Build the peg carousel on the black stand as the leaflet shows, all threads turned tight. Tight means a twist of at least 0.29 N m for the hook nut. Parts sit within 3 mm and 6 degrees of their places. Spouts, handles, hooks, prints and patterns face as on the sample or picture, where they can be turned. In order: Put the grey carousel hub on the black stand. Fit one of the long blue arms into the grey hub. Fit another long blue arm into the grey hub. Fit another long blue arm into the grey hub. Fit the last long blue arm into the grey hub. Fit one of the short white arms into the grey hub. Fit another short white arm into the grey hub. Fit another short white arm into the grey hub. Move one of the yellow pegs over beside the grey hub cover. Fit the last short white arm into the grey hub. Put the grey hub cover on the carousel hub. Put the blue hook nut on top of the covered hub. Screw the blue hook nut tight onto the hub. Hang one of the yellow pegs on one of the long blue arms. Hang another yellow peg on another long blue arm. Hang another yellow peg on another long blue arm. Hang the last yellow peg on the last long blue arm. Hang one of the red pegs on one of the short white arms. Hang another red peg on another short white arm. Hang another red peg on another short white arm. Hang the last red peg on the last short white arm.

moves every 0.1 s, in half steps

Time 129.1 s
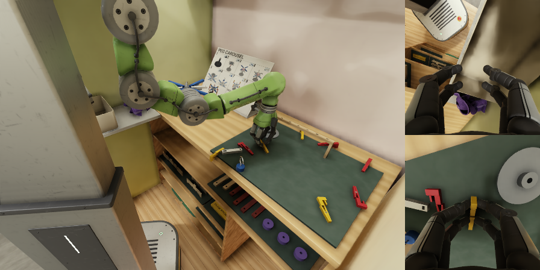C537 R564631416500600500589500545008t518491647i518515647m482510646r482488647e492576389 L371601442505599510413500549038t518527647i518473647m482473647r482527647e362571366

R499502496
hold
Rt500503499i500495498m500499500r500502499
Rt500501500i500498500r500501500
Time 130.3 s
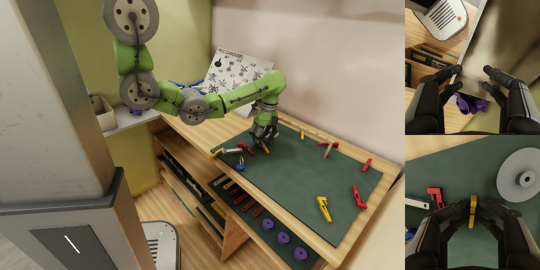C537 R564629415500600500589500545024t518481647i518521647m482518646r482480647e492575389 L371601442505599510413500549038t518527647i518473647m482473647r482527647e362571366

R492458496500498500500i500499500
R481462492500488500500i500499500
R468472487500472500500e473488490
R451484482500450500500
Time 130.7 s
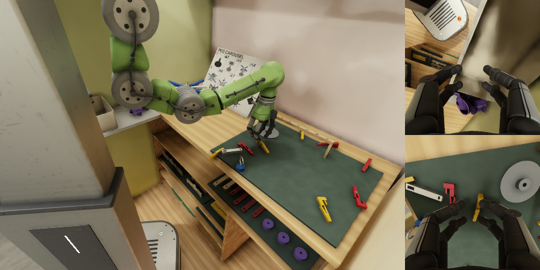C537 R559621413501600501581499559024t518480646i518520647m482519646r482481647e488573388 L371600442505599510413500549038t518527647i518473647m482473647r482527647e362571366

R438494477498430501500
R425504474498416501500
R422508473498408501500
R431514475498408501500
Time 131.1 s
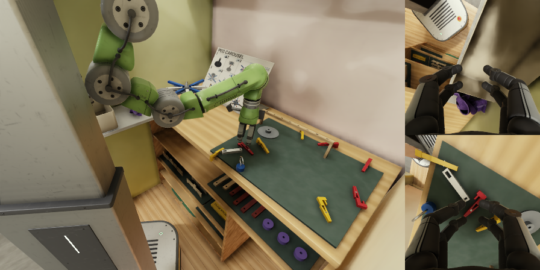C537 R543622408501600500530500595023t518480646i518520647m482519646r482481647e473573383 L371601442505599510413500549038t518527647i518473647m482473647r482527647e362571366

R443516478500414503500
R458518484500434503500e459488486 Le500502500
R472520489498454501500
R482520493500476500500
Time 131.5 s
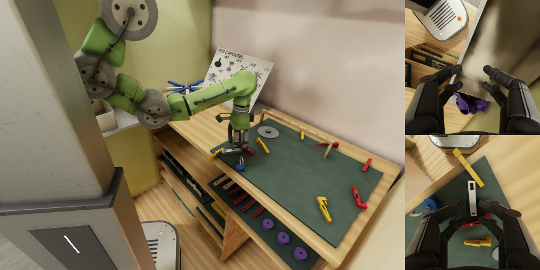C537 R535627405500600500485500599023t518480646i518520647m482519646r482481647e464571379 L371601442505599510413500549038t518527647i518473647m482473647r482527647e362571366

R489518496500492500500
R493512498
R496508498
R499504498
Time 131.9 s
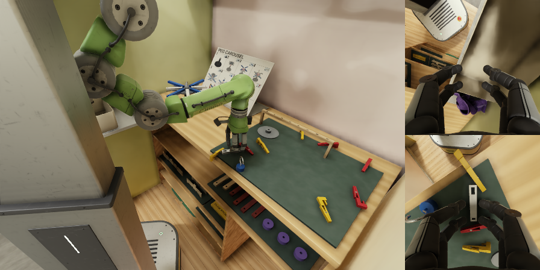C537 R534629404500600500484500599023t518480646i518520647m482519646r482481647e462572378 L371601442505599510413500549038t518527647i518473647m482473647r482527647e362571366

hold
hold
R499500498
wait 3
R498510501e501516502
R500520503e501520502
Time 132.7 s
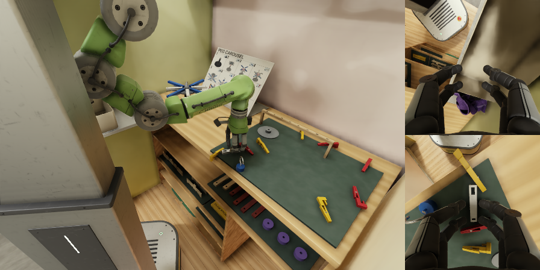C537 R534630404500600500484500599023t518480646i518520647m482519646r482481647e462574378 L371601442505599510413500549038t518527647i518473647m482473647r482527647e362571366

R501520502e501512502
R500514500
R497508500
R499502498
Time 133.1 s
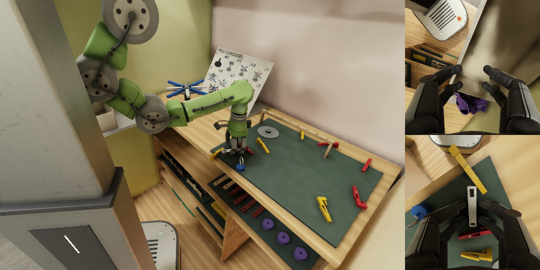C537 R534634405500600500484500599023t518480646i518520647m482519646r482481647e462576378 L371601442505599510413500549038t518527647i518473647m482473647r482527647e362571367

hold
hold
Rr500499500
hold
R500502500
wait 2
Rt500505500i500496500m500496500r500505500
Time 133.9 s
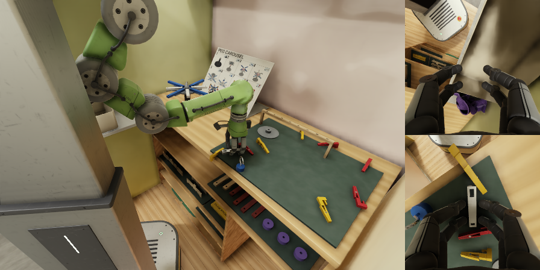C537 R534634405500600500484500599023t518480646i518520646m482519646r482481646e462576379 L371601442505599510413500549038t518527647i518473647m482473647r482527647e362571367

hold
Ri500495500m500496500
R500502500501500502500t500504500i500495500m500496500r500506500
R500502500t500504499i500495499m500495499r500507498
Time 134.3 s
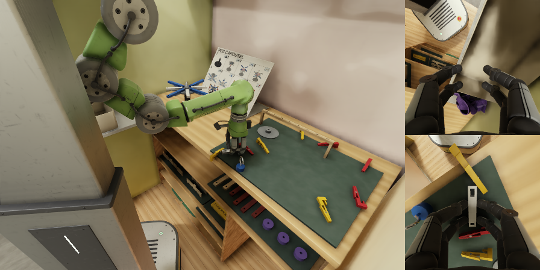C537 R534634405500600500484500599013t518486647i518515647m482514646r482483647e462576379 L371601442505599510413500549038t518527647i518473647m482473647r482527647e362571367

Rt500515493i500479490m500479490r500523489
Rt500524486i500466479m500467480r500535479
Rt500523488i500467481r500532482
Rt500520490i500471484m500472485r500528486
Rt500521489i500469482m500470483r500530484
hold
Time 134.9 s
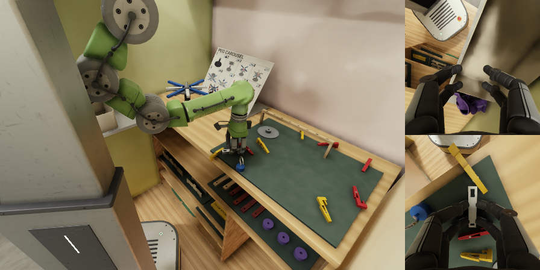C537 R534634405499600500484500599009t518488645i518513645m482512645r482487645e462576379 L371601442505599510413500549038t518527647i518473647m482473647r482527647e362571367

hold
R500480500
R499458506
R501440524
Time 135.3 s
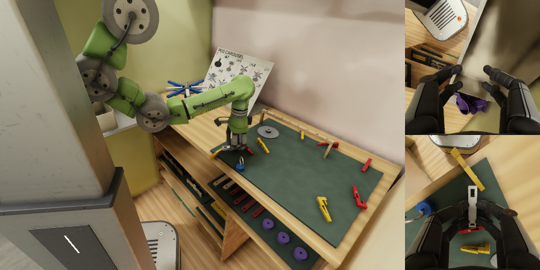C537 R534628406500600500484500599009t518488645i518513645m482512645r482487645e463574379 L371601442505599510413500549038t518527647i518473647m482473647r482527647e362571367

R503430548500496500500
R508432577500488500500
R510440603500480500500
R507448615500468500500
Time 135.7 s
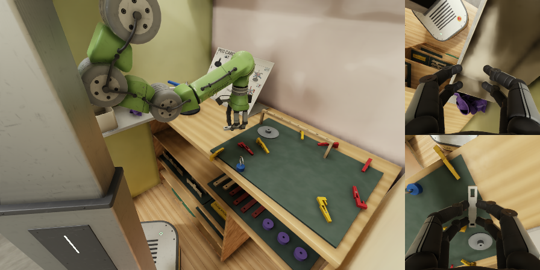C537 R536614425500600500473500596009t518488645i518513645m482512645r482487645e471569384 L371601442505599510413500549038t518527647i518473647m482473647r482527647e362571367

R502454619501460502500
R491458617503456500500
R477458615503456500500
R460460613503456500500
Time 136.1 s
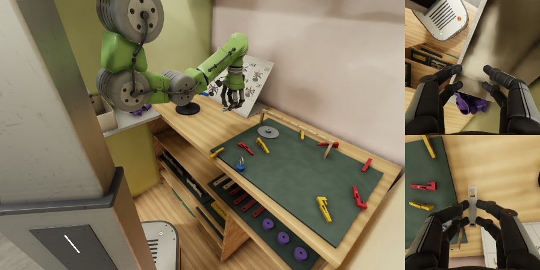C537 R533605451499600499443500582009t518488645i518513645m482512645r482487645e480562397 L371601442505599510413500549038t518527647i518473647m482473647r482527647e362571367

R446462608502454499500
R435464604502454499500
R430464600503454500500
R426466598503454500500
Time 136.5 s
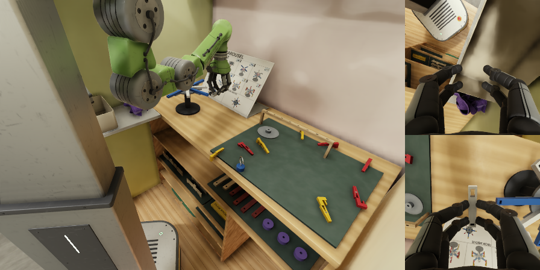C537 R519598474500600499418500558009t518488645i518513645m482512645r482487645e481556409 L371601442505599510413500549038t518527647i518473647m482473647r482527647e362571367

R425468597501456502500
R423470598501456502500e488458564 Le500502500
R423472598503454500500e484458565 Le501504502
R422474596503454500500
